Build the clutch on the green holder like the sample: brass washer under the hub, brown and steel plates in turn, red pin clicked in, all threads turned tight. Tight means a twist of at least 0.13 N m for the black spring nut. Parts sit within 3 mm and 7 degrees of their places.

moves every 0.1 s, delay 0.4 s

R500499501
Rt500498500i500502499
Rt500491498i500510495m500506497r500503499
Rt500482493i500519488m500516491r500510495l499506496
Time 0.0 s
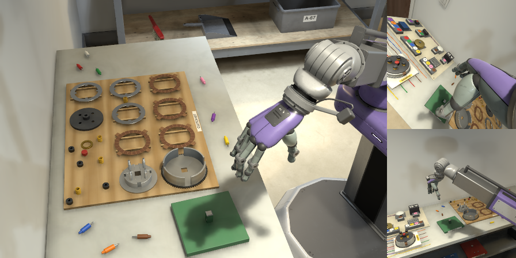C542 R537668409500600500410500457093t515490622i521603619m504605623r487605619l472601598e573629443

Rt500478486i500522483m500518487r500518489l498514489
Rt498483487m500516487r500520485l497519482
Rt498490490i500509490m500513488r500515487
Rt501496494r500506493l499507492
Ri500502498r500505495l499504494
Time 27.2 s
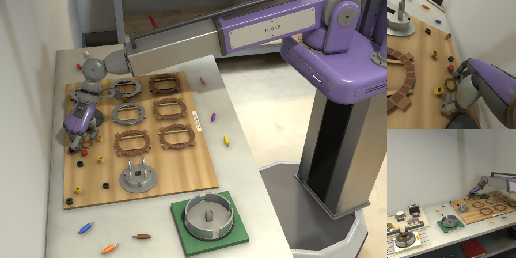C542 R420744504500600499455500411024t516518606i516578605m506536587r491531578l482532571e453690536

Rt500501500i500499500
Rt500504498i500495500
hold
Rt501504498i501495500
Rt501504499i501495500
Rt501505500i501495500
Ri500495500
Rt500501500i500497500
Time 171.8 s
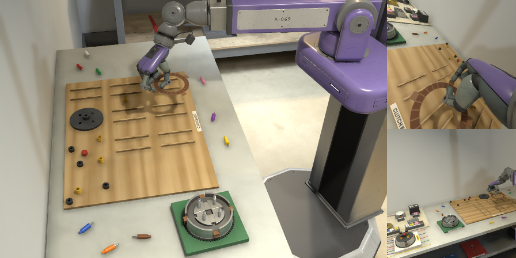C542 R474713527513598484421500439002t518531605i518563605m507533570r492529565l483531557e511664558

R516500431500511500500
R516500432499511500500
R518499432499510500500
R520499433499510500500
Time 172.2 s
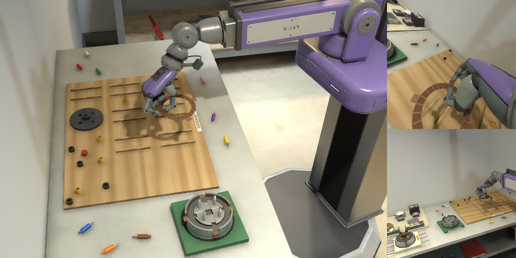C542 R478713503511598482414500450002t517531604i518563605m507533570r492529565l483531556e519664535

R522499433499509500500
R522500434499509500500
R521500435499508500500
R520502438499507500500
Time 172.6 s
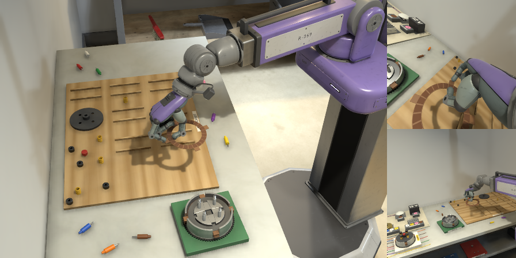C542 R485713472508598481407501464002t517531604i518563605m507533570r492529565l483531556e526664511

R516507446499506500500
R512512455499505500500
R507517471
R504519486500501500500
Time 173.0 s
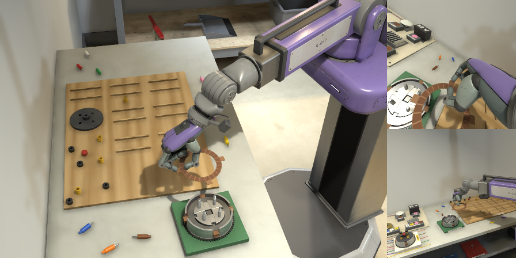C542 R492714449506598480403500474002t517531604i518563605m507533570r492529565l483531556e534664487

R501514497
R500506500
hold
hold
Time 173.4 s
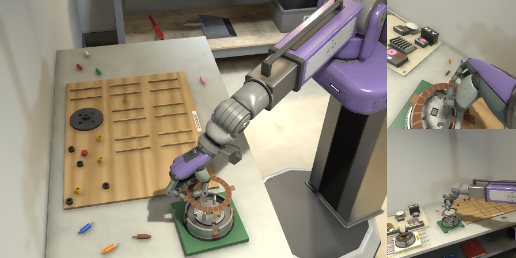C542 R497718430504598479402500481002t517531604i518563605m507533570r492529564l483531556e538668469

hold
hold
hold
hold
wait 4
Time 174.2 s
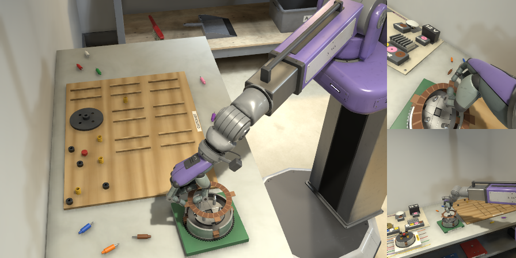C542 R497722429504598479402500481002t517531604i518563605m507533570r492529564l483531556e538672468

hold
R500499502
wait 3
R500501502496501499500
R499504503493502498500
R499509503
R500512502
R501514500499500500500
R501515501
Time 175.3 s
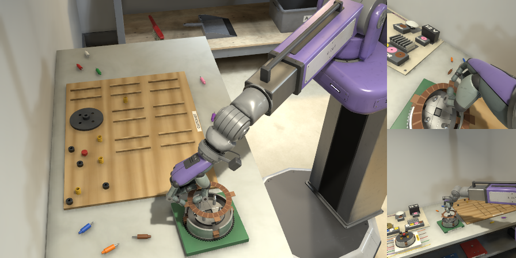C542 R497723429505597477402500481002t517531604i518563605m507533570r492529564l483531556e538672468

R500514501
R500514502t500503498
R500511501
R500508501
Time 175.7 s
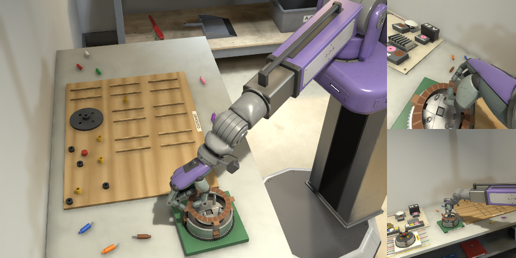C542 R497728429505596473402500482002t517531604i518563605m507533570r492529564l483531556e538676470

hold
R500501501
hold
hold
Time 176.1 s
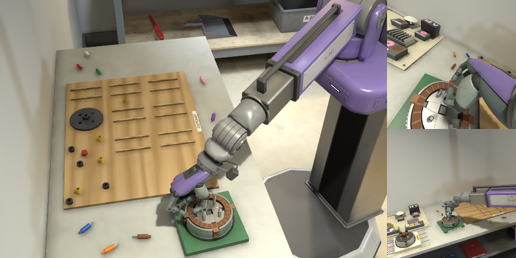C542 R497733429505596473402500482002t517531605i518563605m507533570r492529564l483531556e537681470

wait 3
Rt500501499i500497499r500500499
Rt500500499i500501500r500500501
Rt500499500r499500500
Ri500501500r500500499
Rt500497500i499503500m500500504r500500503l500500502
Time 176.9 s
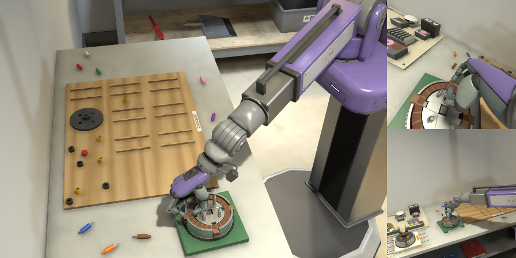C542 R497734429505596473402500482002t517531605i518563605m507533570r492529564l483531556e537682470

Rt500494500i499506501m500502509r500500505l499500508
Rt500492500i499509500r499502509l499500506
Rt499495500m499503510l500500506
Rm499502508r499501503l500501506
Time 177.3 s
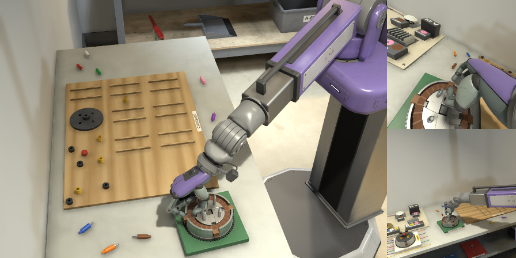C542 R497734429505596473402500482003t517531604i518563605m507533570r492528565l484531557e537682470

Ri500501500m500502507r500501504l500502507
Rm500501504r500501503
Rr500501502l500501502
Rl500500502
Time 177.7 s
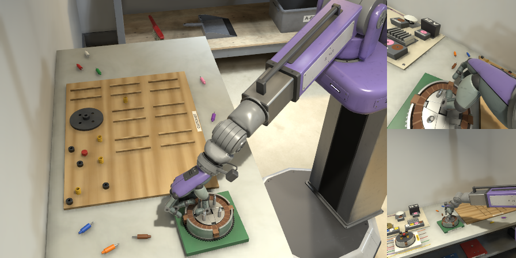C542 R497734429505596473402500482015t517523604i517572605m507535579r492530573l483531563e537682470

hold
R500494502
R500485502
R501475501
R501468501
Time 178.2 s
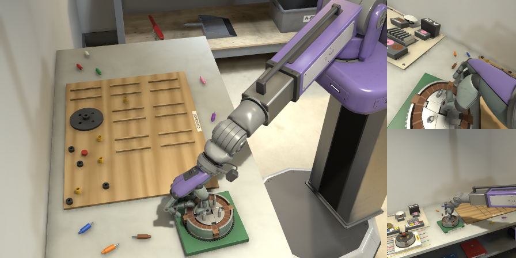C542 R497734429505596473402500482017t516523604i517573605m506536586r492531578l482532569e537682470

R500472501
R500484501
hold
hold
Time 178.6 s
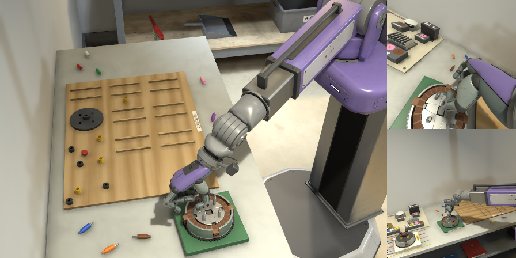C542 R497728429505596473402500482017t516523604i517573605m506536586r492531578l482532570e537678471

hold
hold
Rt501498503i499503505
Rt503490511i498513512
Rt502479516i498523513
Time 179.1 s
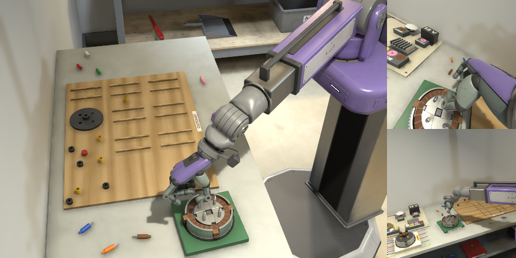C542 R497722429505596473402500482017t516523604i517573605m506536586r492531578l482532570e538672471

Rt500473514i499525508
Rt497478507
Rt497487501i501508499
hold
Rt499498500
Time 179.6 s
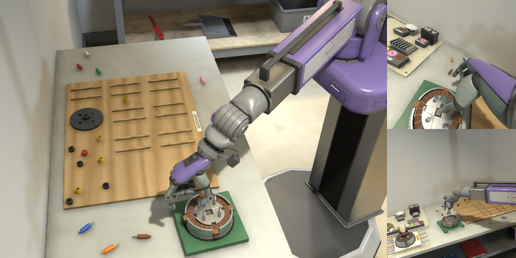C542 R497723429505596473402500482041t519508618i515591619m506536586r492531578l482532570e538672471

R500497501t499503500i500498500
R498490503t500507500i500495501
R496482506t500510500i500493502
R488477516501500500500t500510500i500492503
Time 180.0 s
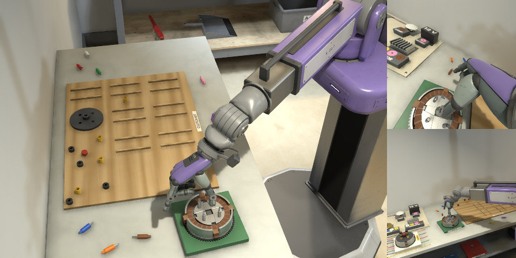C542 R497722429505596473402500482065t516490622i516604618m506536586r492531578l482532570e538672471

R480476527502500500500t500511500
R469481539502500501500t499511500i499495501
R463488547503500501500t499510500i499494501
R459494552503500501500t500508500i500492501
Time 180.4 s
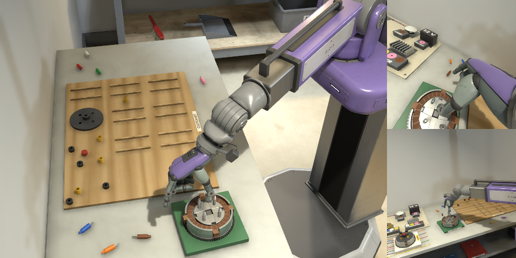C542 R496718431505596473402500482054t515499622i516598620m506536586r492531578l482532570e537670471

R459497553504500501500t500506500i500492501
R459499553504500501500i500491501
R459499553504500501500t500503500i500491501
R458499552504500501500t500503500i500493500
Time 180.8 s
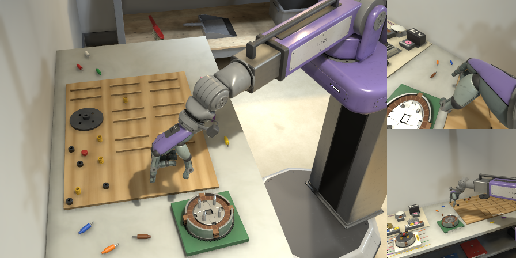C542 R484712446505597476402500482037t515511622i515590622m506536586r492531578l482532570e529664481

R459499552505501501500t500505500i500495500
R459499552505501502500t500506500i500494500
R459499553505500502500t501503499i500497500m500500499r500500499l500500499
R459499552505500501500t500495500i499497500m500500501r499500500l500501500
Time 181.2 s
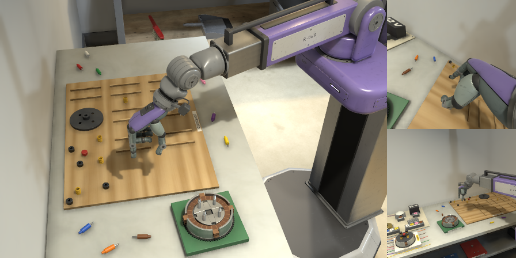C542 R468712467504598481402501482026t515516622i515579623m506536586r492531578l482532570e516663496

R459499552505500501500t500497500i500499500r499500500
R459499552505500501500t500502500i500499500m500500501r500499500
R459499552505500502500t500505500r501500500
R459499552504501502500
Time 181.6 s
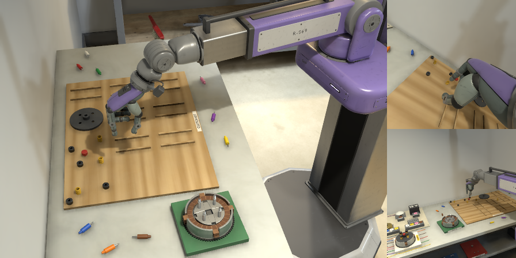C542 R453712484503599486402500482018t515522622i515573623m506536586r492531578l482532570e502662510

R459501552504501502500
R460507551504500501500
R462515548504500501500
R470526540
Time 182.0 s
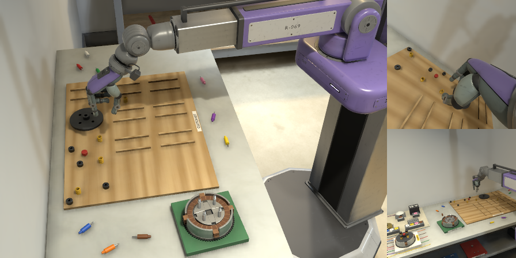C542 R435712507502600493402500482017t515522622i515572623m506536587r492531579l482533570e487662524

R479535528502500501500
R489536515502500501500
R496529506
R500516502
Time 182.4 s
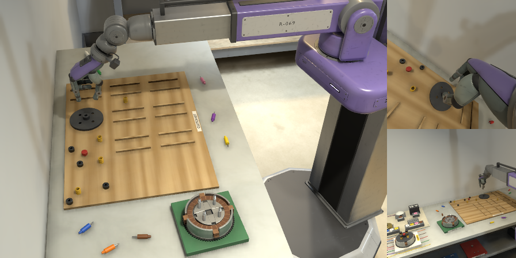C542 R419716527501600498402500482016t515523622i515572623m506536587r492531578l482533570e472664538

R501507501
hold
hold
R501499500
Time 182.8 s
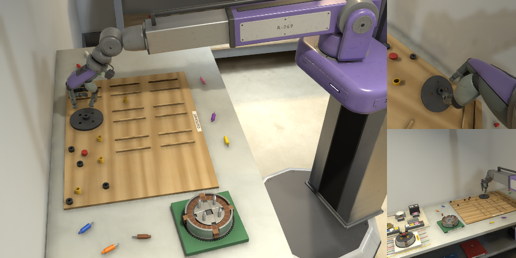C542 R415729533500600500402500482016t515523622i515572623m506536587r492531578l482533570e466675544

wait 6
R502499500
hold
hold
hold
R501508500
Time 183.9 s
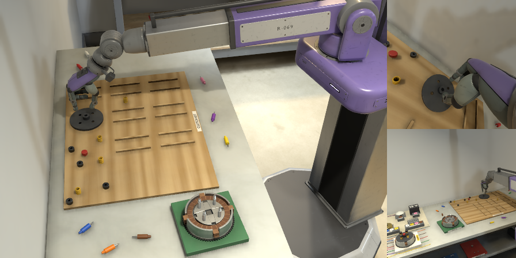C542 R415730533500600500402500482016t515523622i515572623m506536587r492531578l482533570e466677544

R501517500
R501521500
R501518501
R501510501
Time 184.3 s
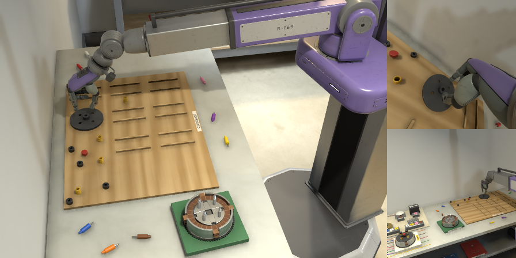C542 R415730533500600500402500482016t515523622i515572623m506536587r492531578l482533570e467677544

hold
hold
hold
Rt500503500i500492499
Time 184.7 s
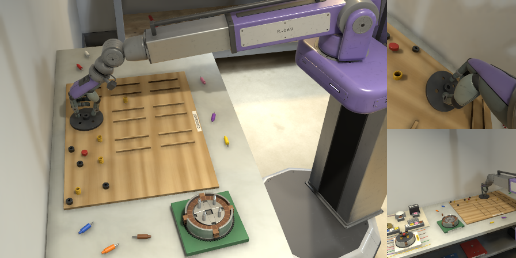C542 R415738533500600500402500482016t515523622i515572623m506536587r492531578l482533570e467683544

Rt500504500i500491499
Rt500504500
Rt500504500i500498500
Rt500504500i500504500
Rt500505500
Rt500505500
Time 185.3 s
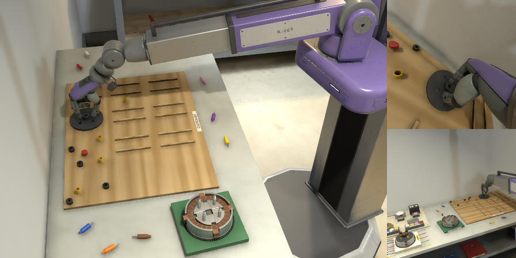C542 R415738533500600500402500482011t515525622i515566623m506536587r492531578l482533570e467684544

Rt500505500i500504501
Rt500503499i500501500m500500499r499500499
Rt501508497i501493499m500499497r500499497l501499498
Rt501513494i501486497m500498496r500499496l501499496
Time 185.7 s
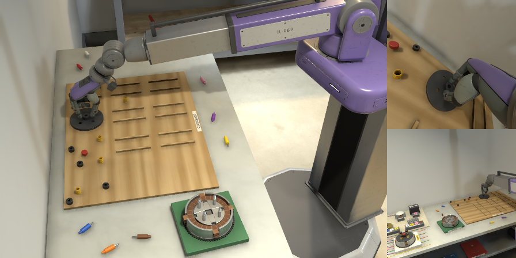C542 R415738533500600500402500482007t515529622i515566623m506536587r492531578l482533570e467684544

Rt502515494i502485497m500498496r500499496l502499496
Rt501514495m500498496r500499496l502499496
Rm500498496r500499496l501499496
Rm500499496r500499496l501499496
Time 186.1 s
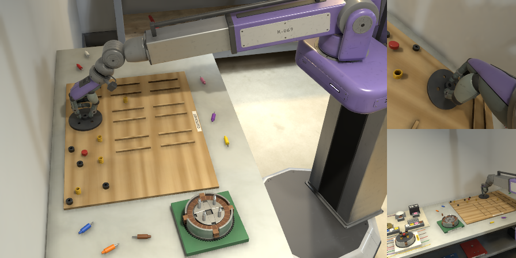C542 R415738533500600500402500482003t515534621i516568623m506536586r491531578l482533570e467684544

Rm500499496r500499496l501499496
Rm500499496r500499496l501500496
Rm500499496r500499496
R501496500m501499496r500499496
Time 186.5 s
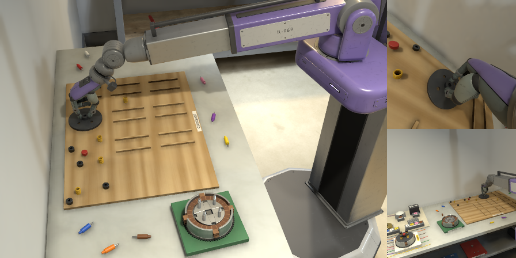C542 R415738533500600500402500482000t515536621i516566623m506533581r492530573l483531563e467684544

R501493500m501499496r500500496l500500498
R501488500
R501482500t502513495i501486497m500500497r500500497
R502473499
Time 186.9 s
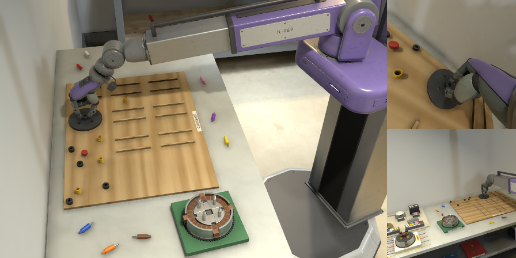C542 R415738533500600500402500482000t515536621i516566623m506532576r492529568l484531559e467684544

R504465497m500501498r500500497
R510457492
R517452484500499500500
R528456472
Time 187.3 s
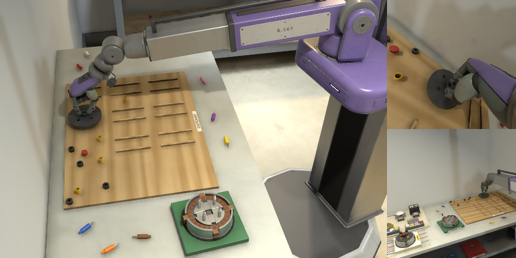C542 R415733532500600500402500482000t515536621i516567623m507532572r492528566l484531557e467681544

R537466463500498500500
R544480455
R547490452
R549497450500499499500
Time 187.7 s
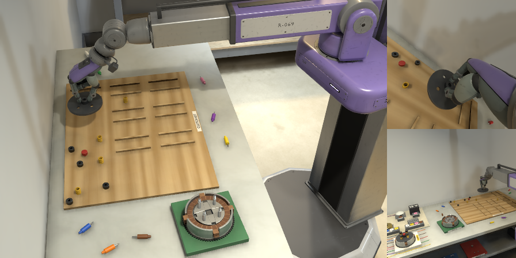C542 R420717528500600500402500481000t516536621i515567623m507533570r492528564l483531556e470668541

R549499450500498499500
R549499450
R549499450499498500500
R548499451499498500500
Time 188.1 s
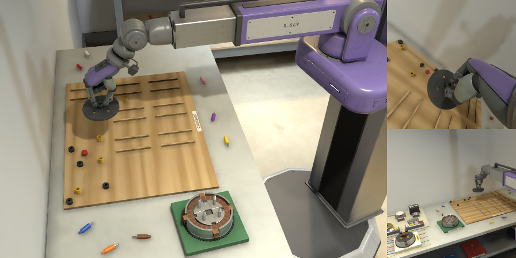C542 R436710510499600500402499480000t516536621i515567623m507533570r492528564l483531556e485660528

R548499451500498500500
R549499450500498499500
R548499451500498499500
R548499451499498499500
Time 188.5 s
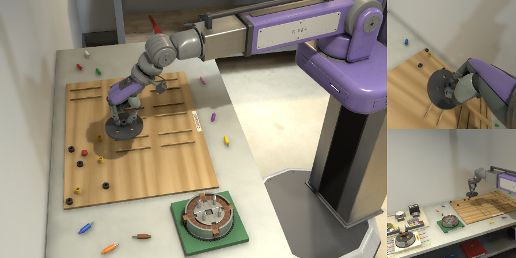C542 R455710490499600500403499478000t516536621i515567623m507533570r492528564l483531556e503660512

R548499451499498500500
R548499451
R548499451500498499500t500512495
R547499452
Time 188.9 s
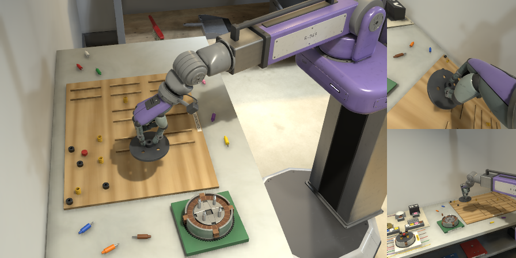C542 R474710470500600501403500475000t516536621i515567623m507533570r492528564l483531556e519660497

R545501454
R540504460499499500500
R533508467
R522512478
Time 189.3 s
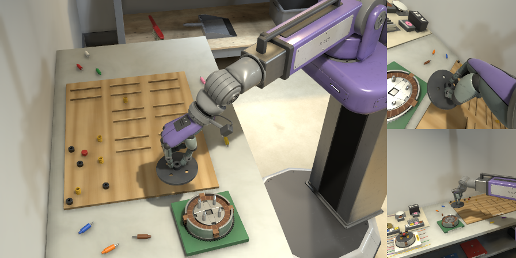C542 R493710451500600501404500473000t515536621i515567623m507533570r492528564l483531556e535660482

R513514487
R506511495
R503505499
hold
